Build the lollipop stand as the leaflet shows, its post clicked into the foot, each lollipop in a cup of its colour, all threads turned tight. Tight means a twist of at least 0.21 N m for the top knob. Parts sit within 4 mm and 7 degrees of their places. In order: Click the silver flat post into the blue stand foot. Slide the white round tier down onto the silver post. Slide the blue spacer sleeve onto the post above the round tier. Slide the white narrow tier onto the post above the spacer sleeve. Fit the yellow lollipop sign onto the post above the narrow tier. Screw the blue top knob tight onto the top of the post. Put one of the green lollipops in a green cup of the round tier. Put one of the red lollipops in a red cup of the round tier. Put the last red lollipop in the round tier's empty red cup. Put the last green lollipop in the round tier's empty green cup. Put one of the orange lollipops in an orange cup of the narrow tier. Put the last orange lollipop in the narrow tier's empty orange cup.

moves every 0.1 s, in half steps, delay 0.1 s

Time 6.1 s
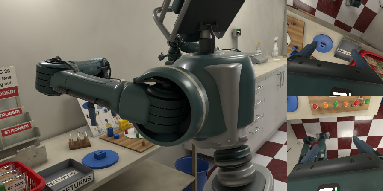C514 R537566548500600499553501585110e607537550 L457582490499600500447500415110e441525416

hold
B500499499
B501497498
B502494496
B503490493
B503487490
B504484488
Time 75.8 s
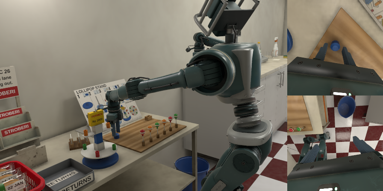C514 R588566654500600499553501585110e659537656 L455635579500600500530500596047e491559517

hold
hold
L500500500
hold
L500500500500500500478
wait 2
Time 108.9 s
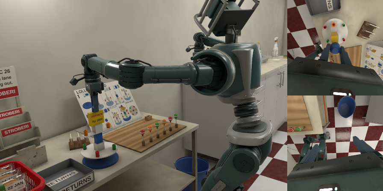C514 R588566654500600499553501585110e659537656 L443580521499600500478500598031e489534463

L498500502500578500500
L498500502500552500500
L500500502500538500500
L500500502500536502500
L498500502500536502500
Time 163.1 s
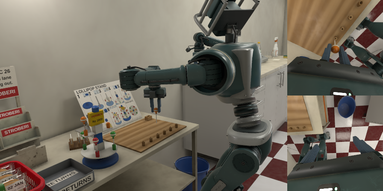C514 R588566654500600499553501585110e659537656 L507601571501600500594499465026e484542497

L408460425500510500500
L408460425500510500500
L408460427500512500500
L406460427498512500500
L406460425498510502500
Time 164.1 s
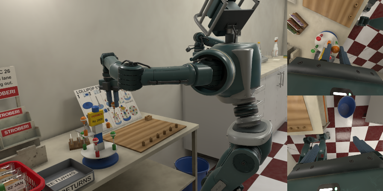C514 R588566654500600499553501585110e659537656 L460580533502600500585499447026e489535465

L492496495
hold
hold
hold
L489510505500500498500
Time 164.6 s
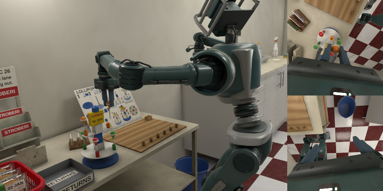C514 R588566654500600499553501585110e659537656 L457579530501600500584499446026e489535464

L479520508502500496500
L481528506
L492532503
L498532502
L500532502
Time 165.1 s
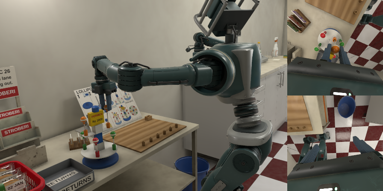C514 R588566654500600499553501585110e659537656 L453584531502600501584498446026e488537466

L500526500
L500518500
L500508500
hold
hold
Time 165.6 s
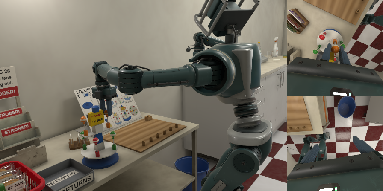C514 R588566654500600499553501585110e659537656 L453590531502600501584499446026e488539465

hold
L500500500
hold
hold
hold
L500500500500500500515
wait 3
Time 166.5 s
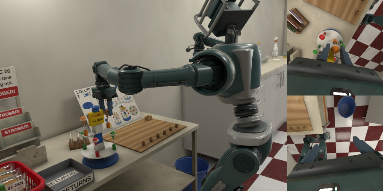C514 R588566654500600499553501585110e659537656 L453590531502600501584499446041e488539466

hold
hold
hold
hold
L498488500
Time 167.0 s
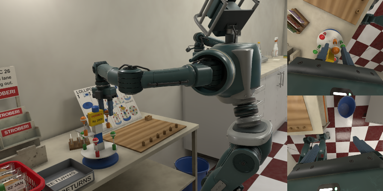C514 R588566654500600499553501585110e659537656 L453590531502600501584499446041e488539466

L498474500
L502456500
L510442499
L540434499
L575434498
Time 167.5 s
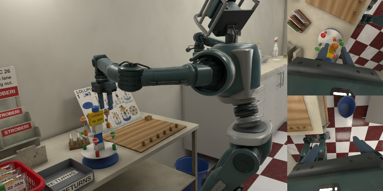C514 R588566654500600499553501585110e659537656 L454581531502600501584499446041e488536466

L595436499
L599436499
L581450499
L559466499
L530482499
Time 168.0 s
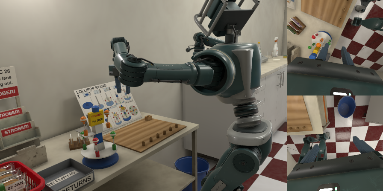C514 R588566654500600499553501585110e659537656 L476564531501600501584499446041e491531461

hold
hold
hold
hold
hold
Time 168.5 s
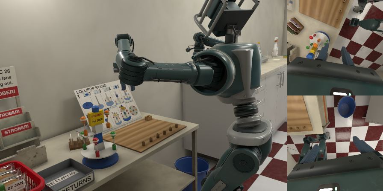C514 R588566654500600499553501585110e659537656 L480561531502600501584499446041e491530460

hold
hold
hold
hold
hold
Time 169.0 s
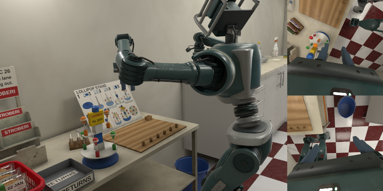C514 R588566654500600499553501585110e659537656 L480562531502600501584499446041e491530461

hold
hold
hold
hold
hold
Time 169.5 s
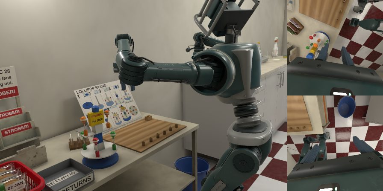C514 R588566654500600499553501585110e659537656 L480562531502600501584499446041e491530461

done
